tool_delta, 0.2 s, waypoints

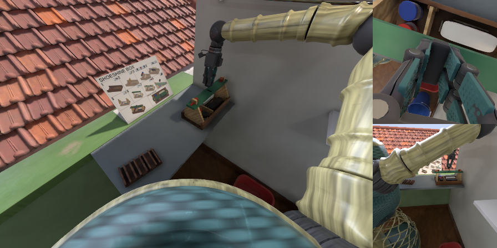R 129 384 670, -9 99 -11, 63 14 76, 21. Base. Camera 608, 0 76 66, 100 0 0

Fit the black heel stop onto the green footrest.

R501512516499500500492 B500500500
